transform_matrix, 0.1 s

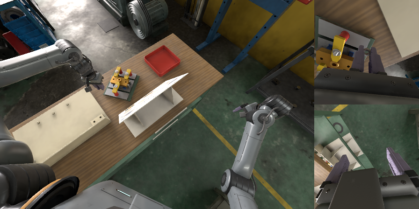R 542 -360 126, 0 0 -100, -74 -67 0, 94. L 428 488 118, 0 0 -100, -32 95 0, 16. Base. Camera 212 20 777, 34 13 -93, 37 -93 0
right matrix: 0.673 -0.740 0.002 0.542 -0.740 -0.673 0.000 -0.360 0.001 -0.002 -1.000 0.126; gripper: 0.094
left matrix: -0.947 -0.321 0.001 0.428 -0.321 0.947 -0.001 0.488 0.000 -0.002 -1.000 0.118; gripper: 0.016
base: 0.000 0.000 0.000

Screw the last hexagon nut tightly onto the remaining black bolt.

right matrix: 0.673 -0.740 0.002 0.542 -0.740 -0.673 0.001 -0.360 0.001 -0.002 -1.000 0.126
left matrix: -0.841 -0.541 0.001 0.460 -0.541 0.841 -0.001 0.451 0.000 -0.002 -1.000 0.130; gripper: 0.000
